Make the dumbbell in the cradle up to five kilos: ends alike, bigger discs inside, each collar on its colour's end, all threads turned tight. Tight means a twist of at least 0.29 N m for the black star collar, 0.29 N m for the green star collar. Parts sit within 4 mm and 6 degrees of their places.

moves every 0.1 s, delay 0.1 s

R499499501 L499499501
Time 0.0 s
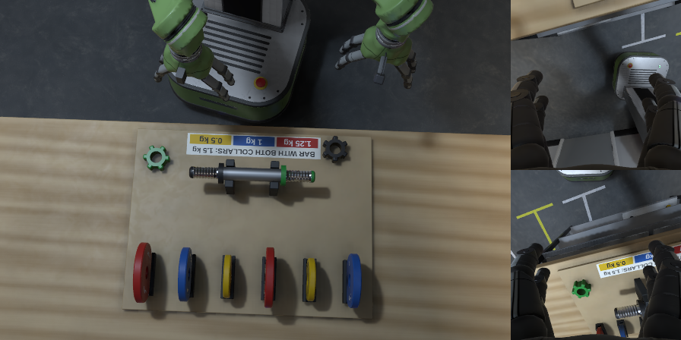C577 R467797369500600500596500472126t518426647i518574647m482574647r482426647e442750441 L562797376500600500404500528126t518574647i518426647m482426647r482574647e528757442

Re500497500
hold
hold
hold
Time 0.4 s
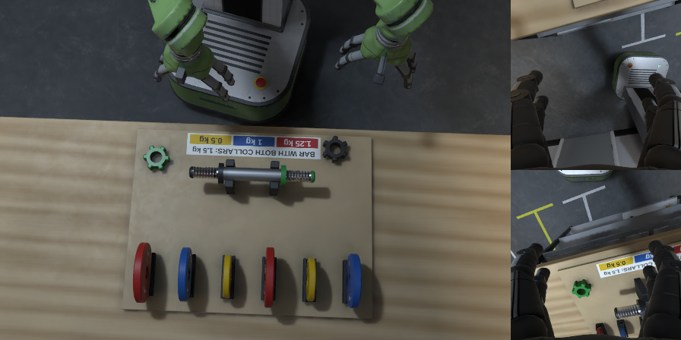C577 R467797369500600500596500472126t518426647i518574647m482574647r482426647e442750441 L562797376500600500404500528126t518574647i518426647m482426647r482574647e528756442

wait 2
R495498496497498502500t500501500i500499500m500499500r500501500 L496499500499500500500t500499500i500501500m500501500r500499500
R490496490494496505500t500507500i500494500m500494500r500506500 L492498498t500493500i500507500m500507500r500493500
R484494484491494508500t500512500i500488500m500488500r500512500 L490497498499500500500t500488500i500512500m500512500r500488500
R480493479489492511500t500511500i500489500m500489500r500511500 L489497497t500489500i500512500m500512500r500488500
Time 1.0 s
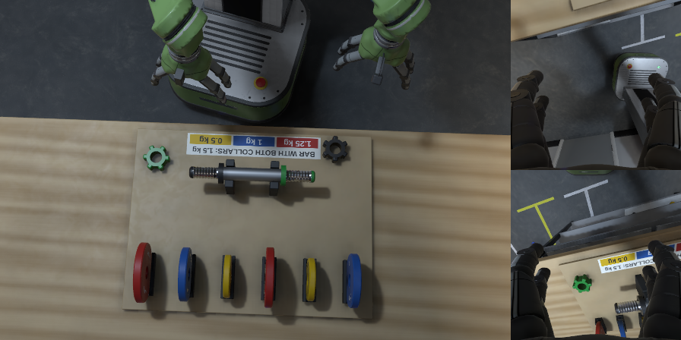C577 R465797366496600496597503475126t518428647i518572647m482572647r482428647e442750441 L560797376500600499404500528126t518572647i518428647m482428647r482572647e528756443

R478492477489491513500t500509499i500489499m500489499r500511499 L487496495498500501500t500491500i500511500m500511500r500489500
R478491477489490513500t500506500i500489500m500489500r500511500 L485496495497500501500t500494500i500511500m500511500r500489500
R479490477489490513500t500505500i500489500m500489500r500511500 L483495494t500495500i500511500m500511500r500489500
R479490478489491513500t500505500i500488500m500488500r500512500 L481495493498500501500t500495500i500511500m500511500r500489500
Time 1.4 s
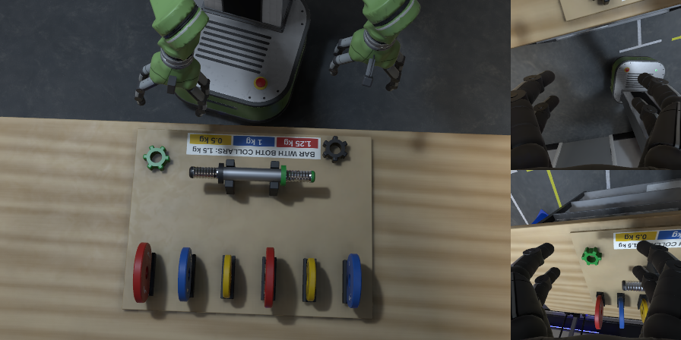C577 R455793356480596479598517487099t518441647i518557647m482557647r482443647e443750440 L555796373499600497404500528100t518559647i518443647m482443647r482557647e527756444

R478490479490491514500t500506500i500489500m500489500r500511500 L480495493497500501500t500493500i500511500m500511500r500489500
R478491479490490514500t500508500i500489500m500489500r500511500 L480495493497500501500t500492500i500511500m500511500r500489500
R479491480490490514500t500509500i500488500m500488500r500512500 L480495493497500501500t500492500i500511500m500511500r500489500
R480492481491491515500t500509500i500488500m500488500r500512500 L479495492497500501500t500491500i500512500m500512500r500488500
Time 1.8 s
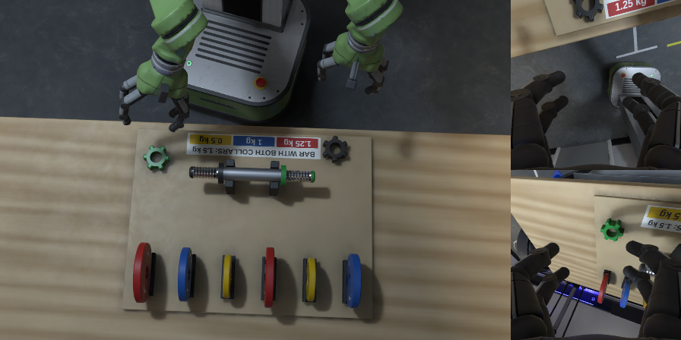C577 R445789345466586462593535497079t518448647i518544647m482544647r482456647e442752441 L546794369498600493404500528079t518551647i518456647m482456647r482544647e526755444

R480492481491491515500t500509500i500488500m500488500r500512500 L479495492497500501500t500491500i500512500m500512500r500488500e499503498
R480492481491491515500t500509500i500488500m500488500r500512500 L479495492497500501500t500491500i500512500m500512500r500488500
R480492483492491515500t500510500i500493500m500493500r500507500 L479494492497500501500t500490500i500511500m500511500r500489500
R481491484492491515500t500512500i500494500m500494500r500506500 L479494492497500501500t500488500i500506500m500506500r500494500
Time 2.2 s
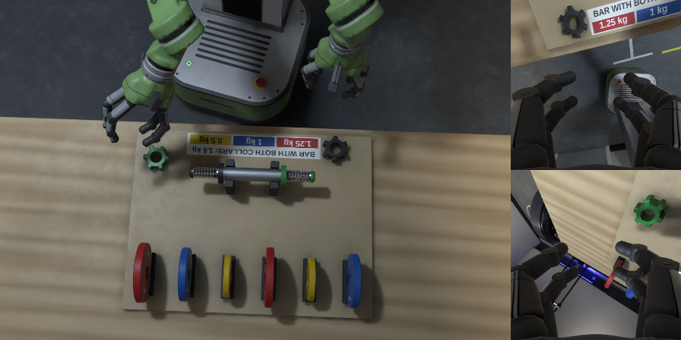C577 R436786336455571446583556504055t518460647i518530647m482530647r482470647e441756442 L537792365497599489404501528055t518540647i518469647m482469647r482531647e526756444

R482493485492491515500t500512500i500496500m500496500r500504500 L479495493497500501500t500488500i500504500m500504500r500496500
R482494485493491515500t500503500i500495499m500495499r500505499 L479495493497500501500t500497499i500505499m500505499r500495499
R482493486493490515500t500512497i500480494m500480494r500520494 L479495493497500501500t500488497i500519494m500519494r500481494
R483494487493490515500t500504500i500499500m500499500r500501500 L480495492498500501500t500496500i500501500m500501500r500499500
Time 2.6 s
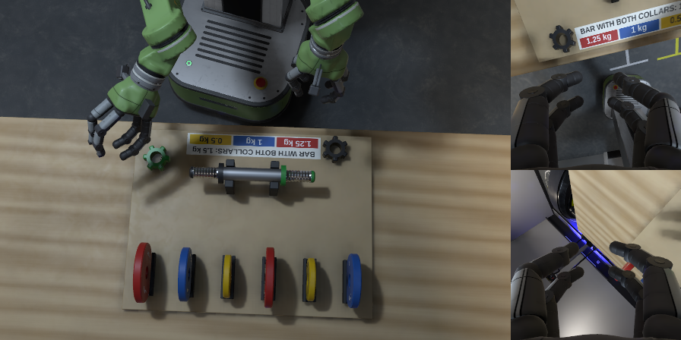C577 R427781327449551431565576508035t518472647i518523646m482523646r482477646e439761444 L527790361496599484404501528035t518529647i518477647m482477647r482523647e525755443

R484494488493490515500t500510498i500490497m500490497r500510497 L480495492498500501500t500491498i500509497m500509497r500491497
R485494489493490515500t500499502i500509503m500509503r500491503 L479495492497500502500t500501502i500490503m500490503r500510503
R484494491494490516500t500498501 L479495492497500501500t500501501
R485494492494490516500i500508502m500508502r500492502 L479495493497500501500i500492502m500492502r500508502
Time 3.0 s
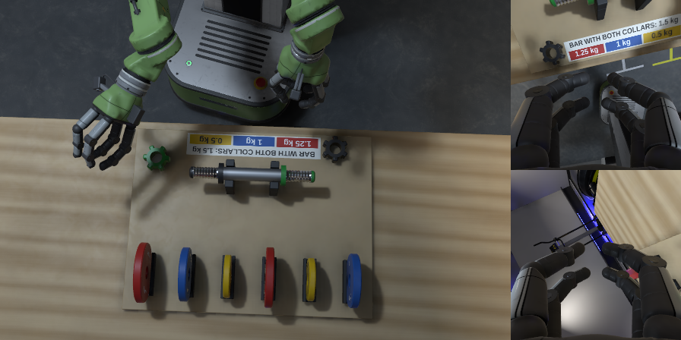C577 R421779321450535421547588509019t518480646i518515645m482515645r482485645e436763446 L519788357495598482404500528020t518521645i518485645m482485645r482515645e524755441

R486495492495489515500 L479495493497500501500
R488494493496489515500 L480495492497500501500
R489495495496489515500e496502503 L479495492497500501500e496504492
R489495495497488515500 L479495492497500501500
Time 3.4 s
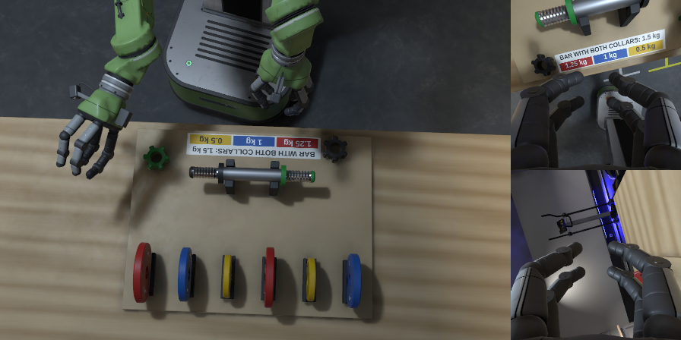C577 R415776317457518411523597508030t518476647i518523647m482523647r482477647e433766449 L510786353494597478404500528030t518523647i518477647m482477647r482523647e523754438

R489495496498488515500 L480495492497500501500
R490495498499488515500 L480495493497500501500
R491495498500488514500 L480494493497500501500
R492495498501488514500 L480495493497501501500
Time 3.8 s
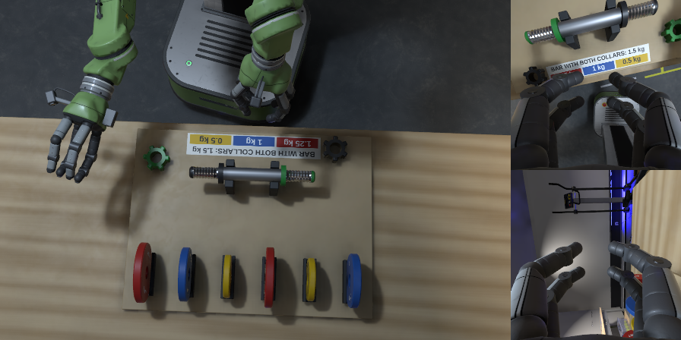C577 R411774314471507405499600508031t518476647i518523647m482523647r482477647e430766452 L500784349493596474404500527030t518523647i518477647m482477647r482523647e521755435

R492495499503488515500 L479495492497501501500
R492496500504488515500 L479495492497500501500
R493496501505488514500e491468494 L480495492497500501500
R493496501506489514500 L480495492497500501500
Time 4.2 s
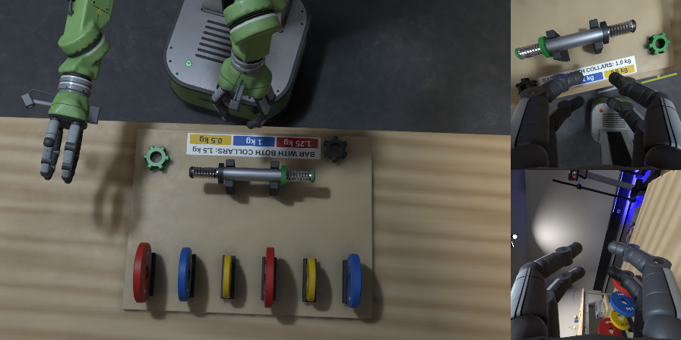C577 R407772313487507401475596510031t518476647i518523647m482523647r482477647e426753450 L491782345492595470404501528030t518523647i518477647m482477647r482523647e518754431

R491499502509488515500 L480495492497500501500
R491499504510489514500 L480495493497500501500
R492497505510490514500e492478495 L480495493497500501500
R491497506511491514500e493485496 L480495492497500502500e491500491
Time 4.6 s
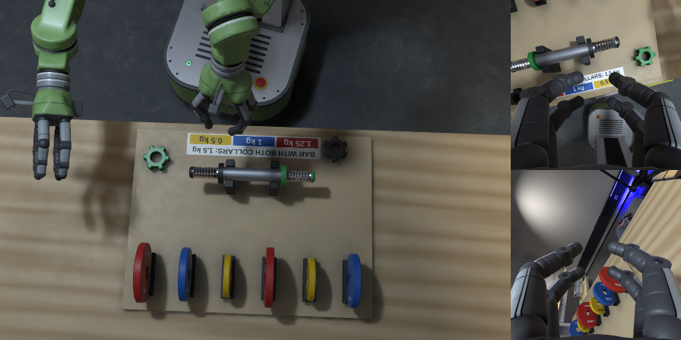C577 R404771314503518402452586515031t518476647i518523647m482523647r482477647e422741448 L481780341491593465404501528030t518523647i518477647m482477647r482523647e514753427

R491498507511493513500e494488497 L480495492497500501500e491502489
R491498508511493513500e495489497 L480495492497500501500
R491497509512493514500e495492498 L480495492497500501500
R491498511513494514500e496496498 L480494493497500501500
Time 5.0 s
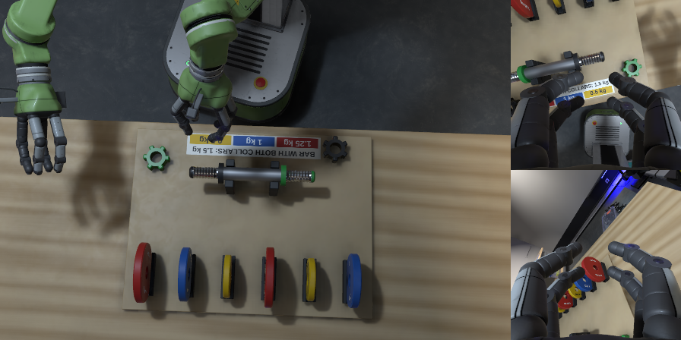C577 R401771317508534406435573521031t518476647i518523647m482523647r482477647e420737448 L473779337490592462404500528030t518523647i518477647m482477647r482523647e511753424

R490498513513495513500 L481495493497500501500
R490498514513495513500 L480494492497500501500
R491499516513495513500 L481495492497500501500
R492499517514495512500 L481495493497500501500
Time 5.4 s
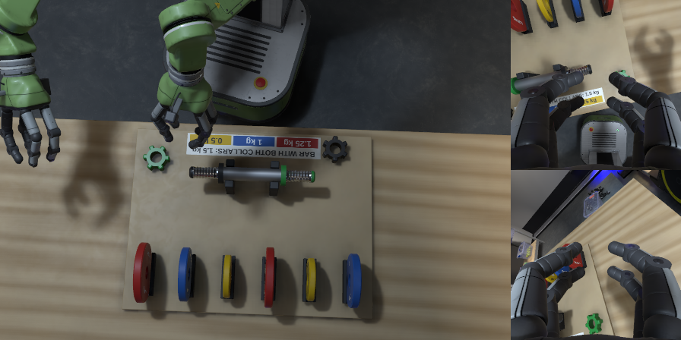C577 R396772322507553415420554527031t518476647i518523647m482523647r482477647e419736448 L464777333489590459404501528030t518523647i518477647m482477647r482523647e507752420

R492499518514495512500 L482495493497500501500
R492499519514496513500 L483496493497500501500
R491500521514496513500 L484495493
R492500522515496512500 L486496495498500501500
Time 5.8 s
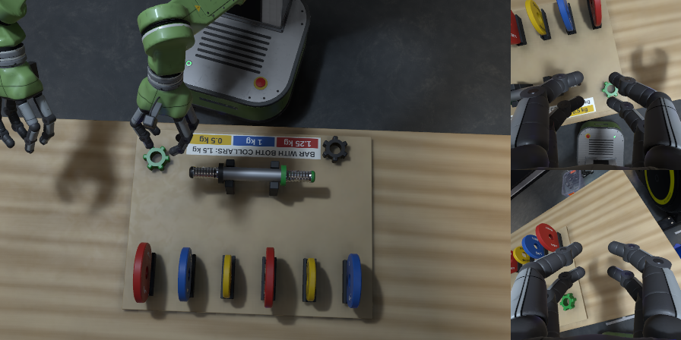C577 R392772330500570429410531531031t518476647i518523647m482523647r482477647e419735447 L455775329488588455404501527030t518523647i518477647m482477647r482523647e502751417

R492500523515496512500 L488496496
R492500523514496511500 L492498497498501501500
R494500519512497509500 L493497498
R496499514509498507500 L493497498
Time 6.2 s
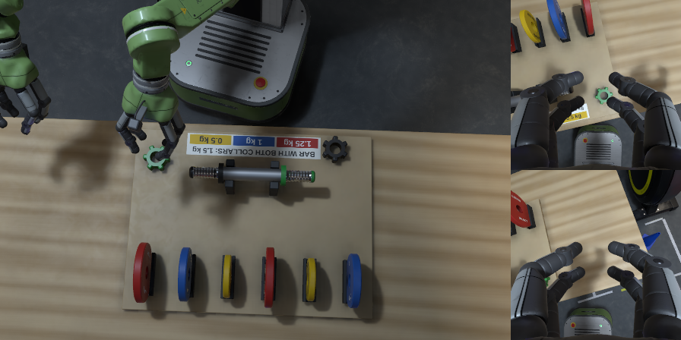C577 R387773340490583445405508529031t518476647i518523647m482523647r482477647e419735447 L450774327487587453404500528030t518523647i518477647m482477647r482523647e499749414

R498499508505499503500 L496498499
hold
hold
hold
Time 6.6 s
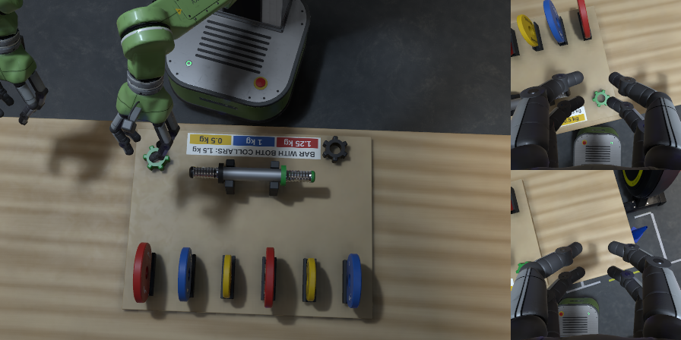C577 R385773344486587452404500528031t518476647i518523647m482523647r482477647e419734446 L447773326486587453404500528030t518523647i518477647m482477647r482523647e498748414

hold
hold
R502499501
R502499502 L502499502
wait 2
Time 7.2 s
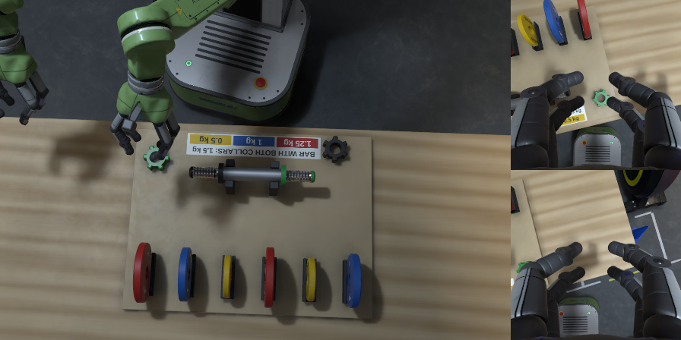C577 R386773344486587452404500528031t518476647i518523647m482523647r482477647e419735446 L448773326486587453404500528030t518523647i518477647m482477647r482523647e498749414

hold
B503502503
B510507510
B521515520
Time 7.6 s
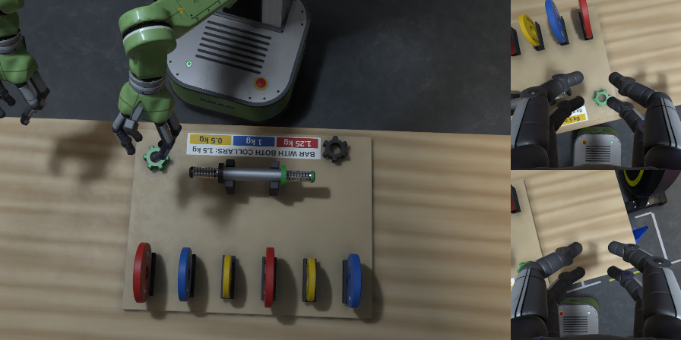C577 R387773343487587452404500527031t518476647i518523647m482523647r482477647e419735445 L449772326487587452404500527030t518523647i518477647m482477647r482523647e499749413

B531523529
B539529536
B543532541
B544533542
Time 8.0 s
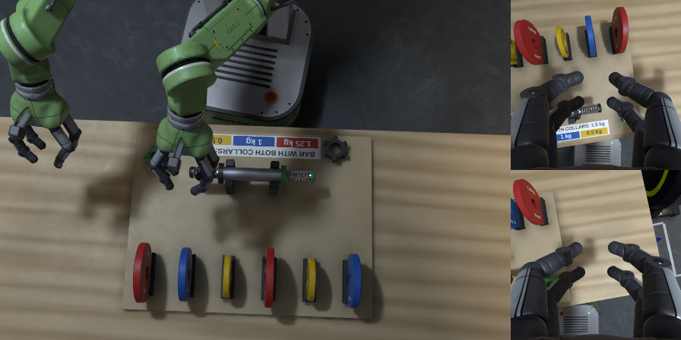C577 R407773318491587451402500518031t518476647i518523647m482523647r482477647e428735426 L471773306491587451402500518030t518523647i518477647m482477647r482523647e510749400

B542531540
L498496506499500500500 B536527535
B529521529
L498496506 B519514519
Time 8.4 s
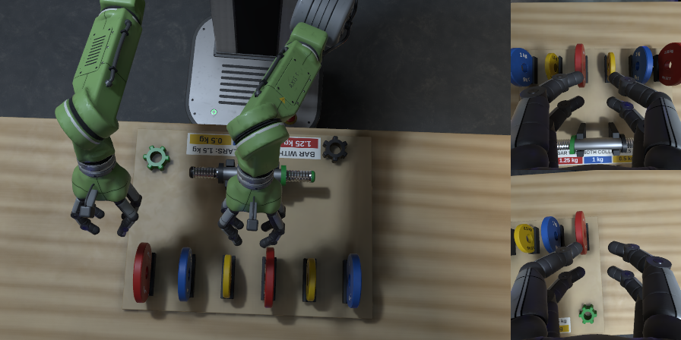C577 R436773289497587451400500506031t518476647i518523647m482523647r482477647e444735399 L500774284496587451400500507030t518523647i518477647m482477647r482523647e528749383

B509507509
hold
hold
hold
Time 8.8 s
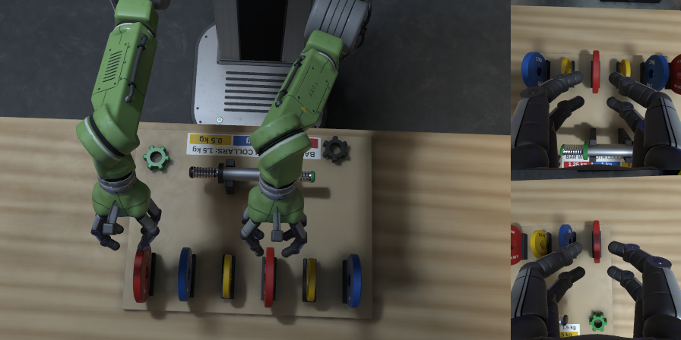C577 R442773284498587450400500504031t518476647i518523647m482523647r482477647e449735391 L506773282498587450400500504030t518523647i518477647m482477647r482523647e534749379

hold
hold
hold
hold
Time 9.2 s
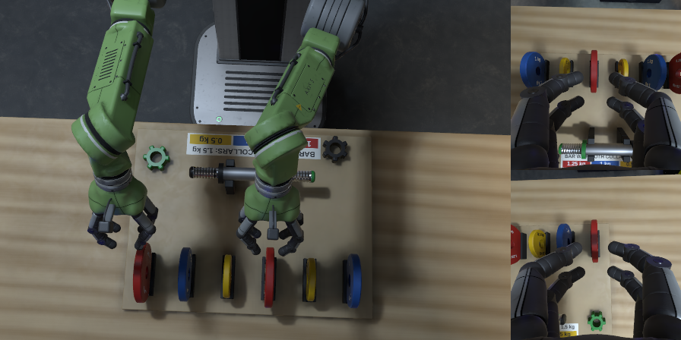C577 R441773284498587450400500504031t518476647i518523647m482523647r482477647e449735391 L506773282498587450400500504030t518523647i518477647m482477647r482523647e534749379

hold
hold
hold
R500503501e500504498 L500503501e500503498
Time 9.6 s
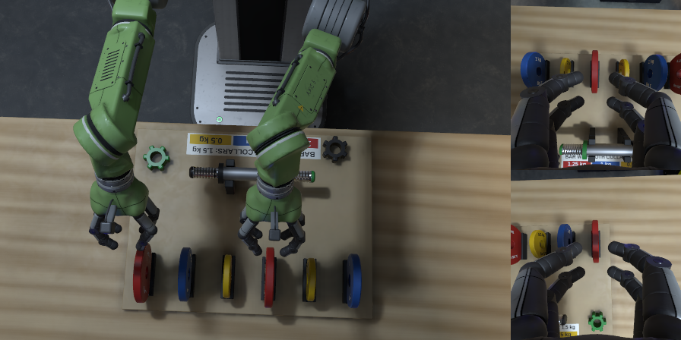C577 R442773284498587450400500504031t518476647i518523647m482523647r482477647e449735391 L506773282498587450400500504030t518523647i518477647m482477647r482523647e534749379

R501511500e500511498 L501511500e500510498
R501518500e500518498 L502519500e500518499
R501523501e500522499 L501523500e500522500
R501525501e500523500 L500525501e500523500
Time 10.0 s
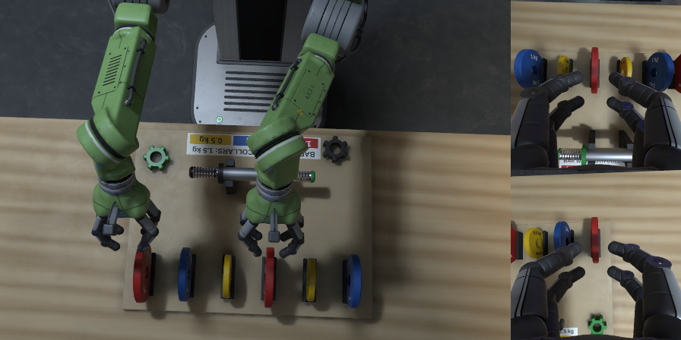C577 R442781284498587450400500504031t518476647i518523647m482523647r482477647e449742391 L506781281498587450400500504030t518523647i518477647m482477647r482523647e534756379

R500523502e500522499 L500523502e500523500
R500519502e500522499 L501520502e500522499
R500513501e500520497 L501514501e499519497
R501506501 L501506501
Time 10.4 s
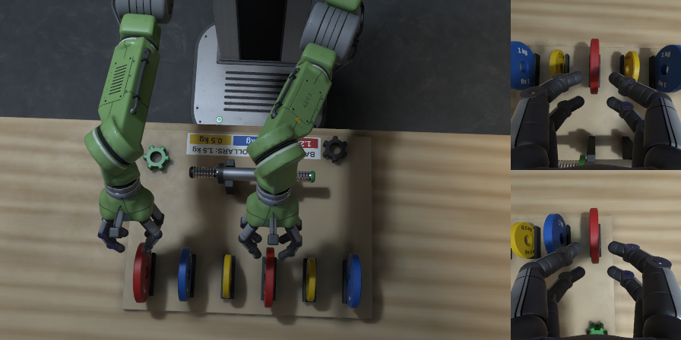C577 R442789284498587450400500504031t518476647i518523647m482523647r482477647e449749391 L506789282498587450400500504030t518523647i518477647m482477647r482523647e534763379

R501501501
hold
hold
hold
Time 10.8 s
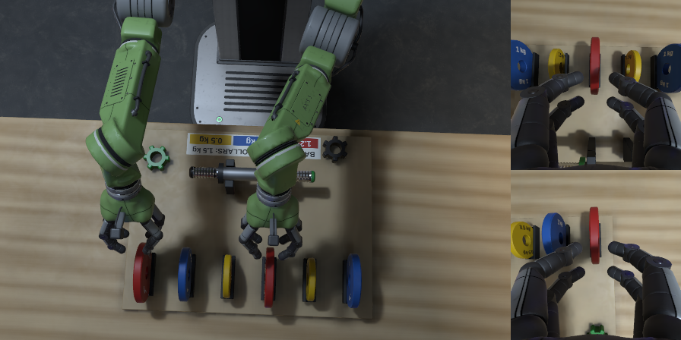C577 R442790284498587450400500504031t518476647i518523647m482523647r482477647e449752391 L506790282498587450400500504030t518523647i518477647m482477647r482523647e534766379

R501508496 L501508496
R501517491t500503500i500497500m500497500r500503500e500514490 L502517491t500497500i500503500m500503500r500497500e500501497
R501522488t500506498i500492498m500492498r500508498 L502523488t500495498i500507498m500507498r500493498
R501523487t500503500i500498500m500498500r500502500 L500523488t500498500i500502500m500502500r500498500
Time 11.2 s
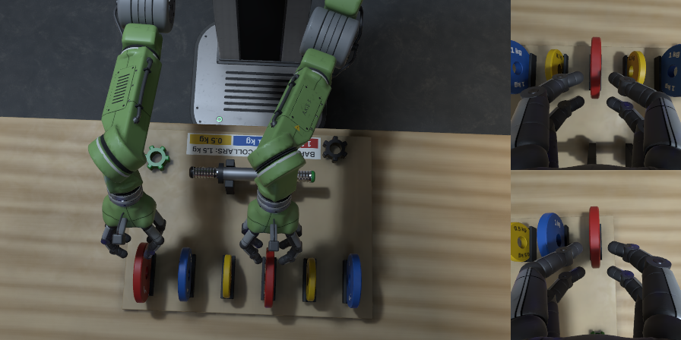C577 R442797281498587451400500504026t518479647i518521646m482521646r482479646e449756387 L506797278498587451400500504026t518521647i518479646m482479646r482521646e534766377

R501518489t500506499i500492498m500492498r500508498 L500518490t500494498i500507498m500507498r500493498
R500513494t500499501i500502501m500502501r500498501 L501513494t500501501i500499501m500499501r500501501
R500506499 L501505498
Li500497501m500497501r500503501
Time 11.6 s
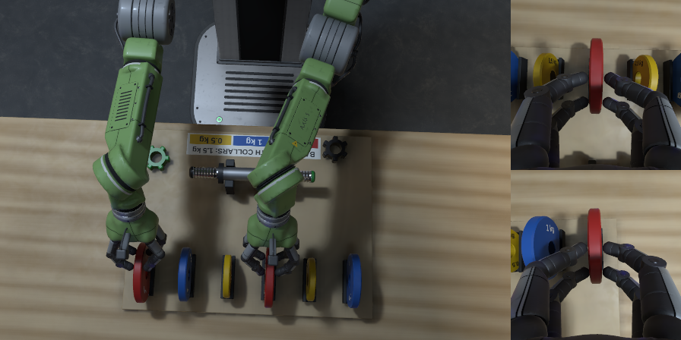C577 R442803277498587451400500504019t518482646i518517646m482517646r482483646e449757385 L506803274498587451400500504020t518518646i518482646m482482646r482518646e534767376

R501498501 L501500502
Rt500503500i500497500m500497500r500503500 Lt500497500i500502500m500502500r500498500
Rt500505500i500495500m500495500r500505500 Lt500495500i500505500m500505500r500495500
Rt500505500 Lt500495500
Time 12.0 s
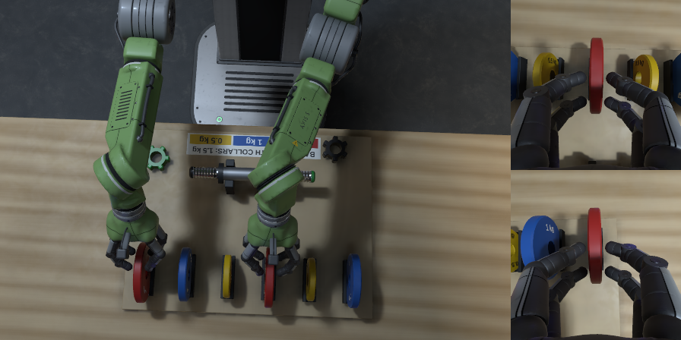C577 R442803277498587450400500504021t518481647i518519647m482519647r482481647e449758385 L506803275498587450400500504022t518519647i518481646m482481646r482519646e534768376

Rt500505500i500495500m500495500r500505500 Lt500495500i500505500m500505500r500495500
Rt500505500i500495500m500495500r500505500 Lt500495500i500505500m500505500r500495500
Rt500501500i500495500m500495500r500502500 Lt500499500i500505500m500505500r500495500
Rt500507497i500491496m500491496r500509496 Lt500494498i500509497m500509497r500491497
Rt500518491i500475487m500475487r500525487 Lt500482491i500525487m500525487r500475487
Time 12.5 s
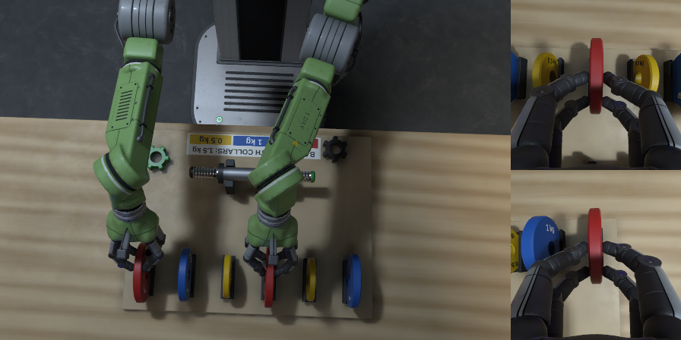C577 R442803277498587450400500504012t518485647i518514647m482514647r482485647e449758385 L506803275498587450400500504013t518515647i518486647m482486647r482514647e534768376

Rt500529483i500462475m500462475r500539475 Lt500471483i500538475m500538475r500462475
Rt500531481i500460472m500460472r500541472 Lt500470481i500540472m500540472r500459472
R500497502t500530482i500461473m500461473r500540473 L500497502t500471482r500460473
R500489502 L500488502m500539473
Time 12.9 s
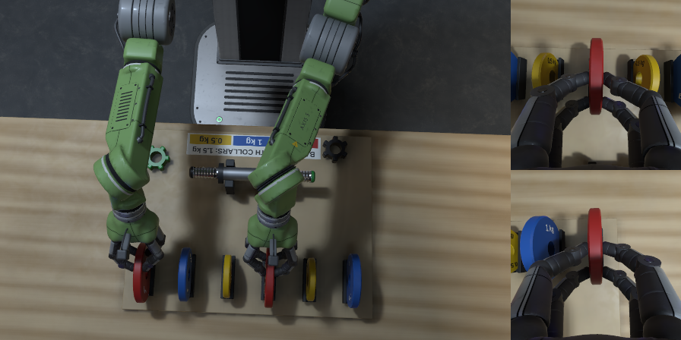C577 R442803277498587450400500504009t518487646i518513646m482513646r482487646e449758385 L506803274498587451400500504009t518512646i518487646m482487646r482513646e534768376

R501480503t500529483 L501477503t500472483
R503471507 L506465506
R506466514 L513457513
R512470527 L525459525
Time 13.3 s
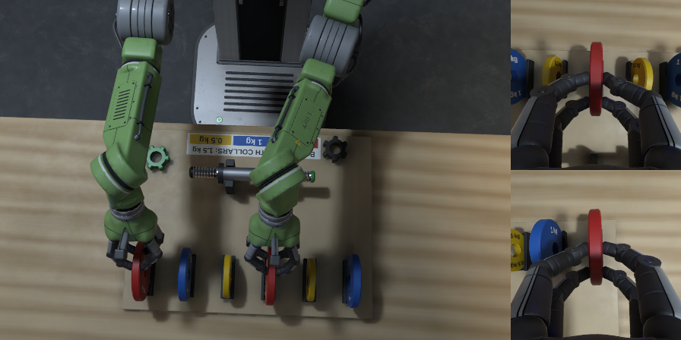C577 R442797277498587451400500504009t518487646i518513646m482513646r482487646e449756385 L508796275498588452400500504009t518512646i518487646m482488646r482513646e534765376

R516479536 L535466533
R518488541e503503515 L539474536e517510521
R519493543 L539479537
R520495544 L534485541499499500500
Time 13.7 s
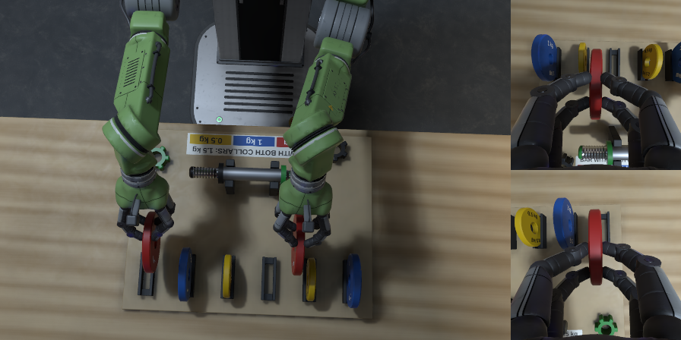C577 R449791293498587451400500504009t518487646i518513646m482513646r482487646e451756396 L522784289498587451400500504009t518512646i518487646m482488646r482513646e540767384

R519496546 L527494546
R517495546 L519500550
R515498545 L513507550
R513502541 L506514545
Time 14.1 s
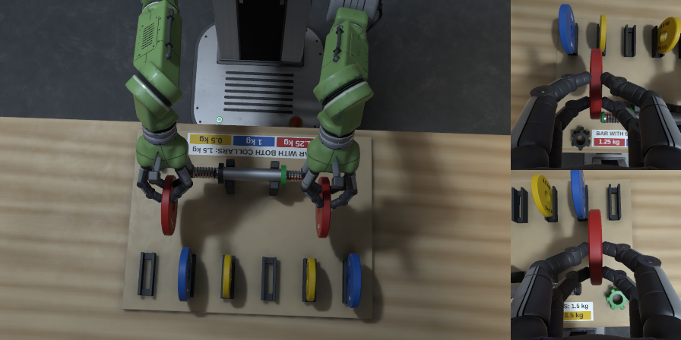C577 R457791311498587451400500504009t518487646i518513646m482513646r482487646e453763413 L533784308498587450400500503009t518512646i518487646m482488646r482513646e547771401

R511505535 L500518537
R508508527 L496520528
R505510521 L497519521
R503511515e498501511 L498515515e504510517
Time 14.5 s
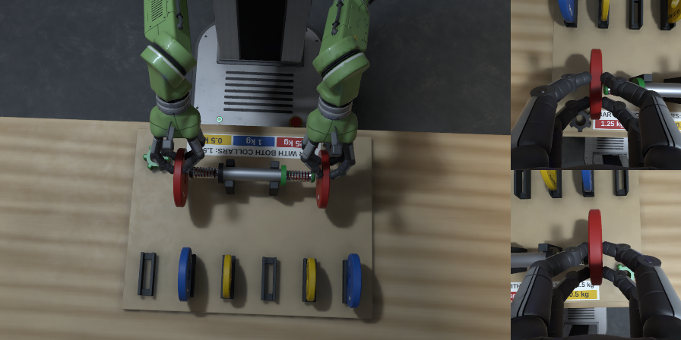C577 R461795325498587451400500504009t518487646i518513646m482513646r482487646e452765427 L534794322498587450400500503009t518512646i518487646m482488646r482513646e550776418

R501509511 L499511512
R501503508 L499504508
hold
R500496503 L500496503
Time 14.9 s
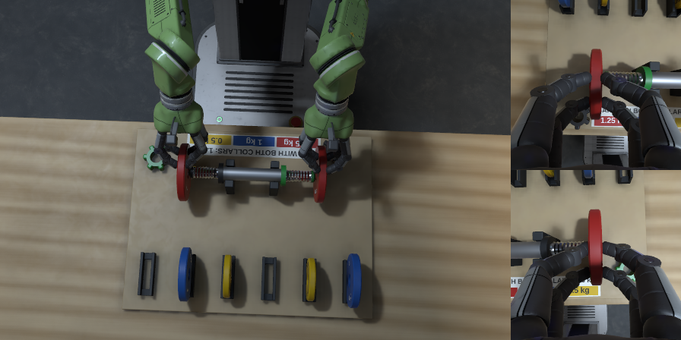C577 R462799328498587451400500504009t518487646i518513646m482513646r482487646e451767432 L533799325498587451400500503009t518512646i518487646m482488646r482513646e552779424

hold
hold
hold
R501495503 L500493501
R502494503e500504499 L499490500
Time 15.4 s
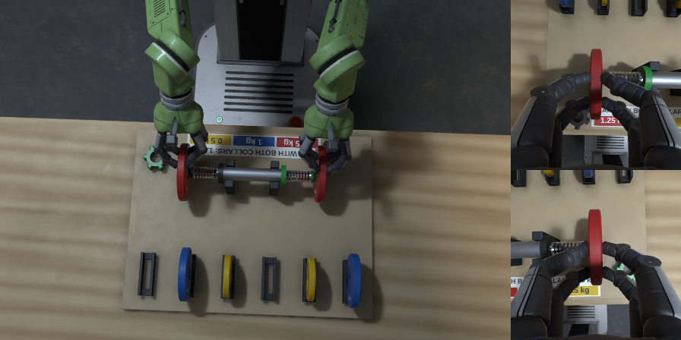C577 R462800328498587451400500504009t518487646i518513646m482513646r482487646e451767432 L533800325498587451400500503009t518512646i518487646m482488646r482513646e552779424

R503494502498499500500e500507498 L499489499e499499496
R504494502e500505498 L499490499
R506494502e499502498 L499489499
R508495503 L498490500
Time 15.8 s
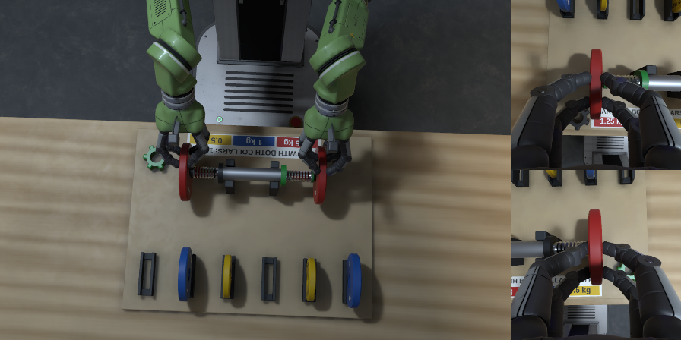C577 R463799328499587451400500503009t518487646i518513646m482513646r482487646e451769431 L533797324498587451400500503009t518512646i518487646m482488646r482513646e551778421

R511496503 L496492501
R514495502 L492495503499500499500
R516495502 L487495503
R518496502 L481495503
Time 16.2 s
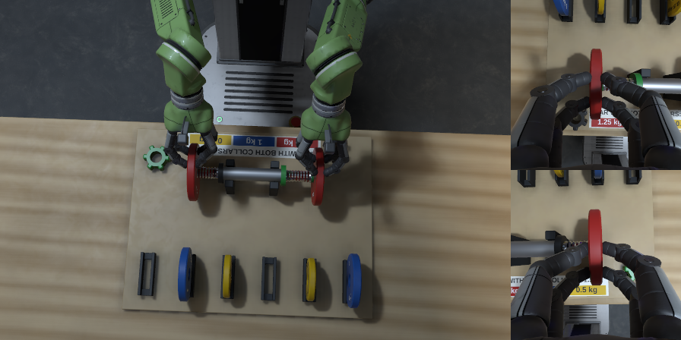C577 R468799328498587451400500503009t518487646i518513646m482513646r482487646e450769430 L531796323499587451400501503009t518512646i518487646m482488646r482513646e551778420

R518496502 L476495503
R517495502 L472495504
R514495502 L476496504
R510495503i500460472r500539474 L484495503499501501500
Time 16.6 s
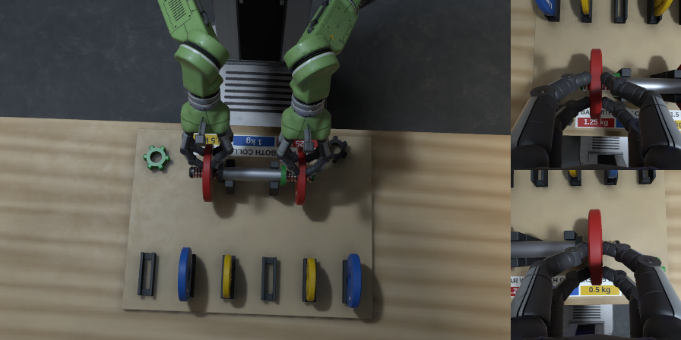C577 R476799328499587451400500503009t518487646i518513646m482513646r482487646e451768428 L521796324500587451400501503009t518512646i518487646m482488646r482513646e550777417

R506495503 L493495503
hold
Re502515493
hold
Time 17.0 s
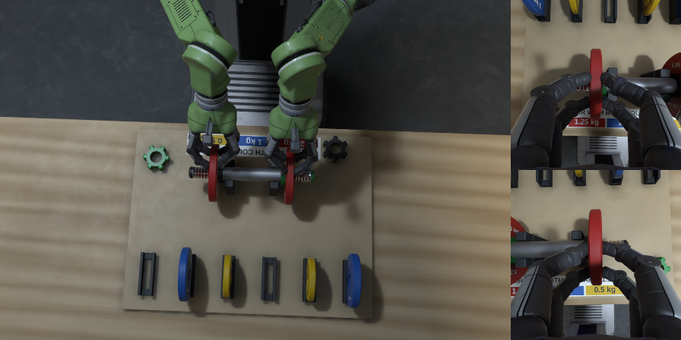C577 R478799328498587451400500503009t518487646i518513646m482513646r482488646e451768427 L516796324499587451400501504009t518512646i518487646m482487646r482513646e549777416

Re502510495
Re502508496
hold
hold
